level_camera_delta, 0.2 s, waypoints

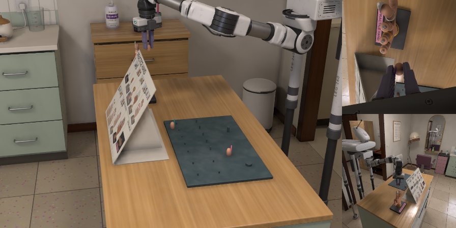R -97 571 1857, 1 100 0, 83 -1 55, 16. Base. Camera 825, 0 43 90, 100 0 0

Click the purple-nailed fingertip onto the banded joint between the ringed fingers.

R466485540500501501484 B500500500
